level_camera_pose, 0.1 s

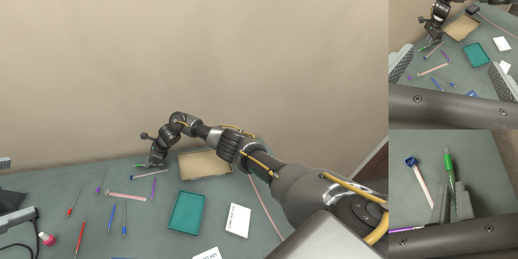R -220 617 529, -57 82 -3, -6 0 100, 10. L -298 244 159, 51 48 72, 73 20 -65, 110. Camera 643, 0 62 79, 100 0 0
R445654382443582497494500600010 L426561290551548572573520435110

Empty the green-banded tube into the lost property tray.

R451646382443582499496498600007
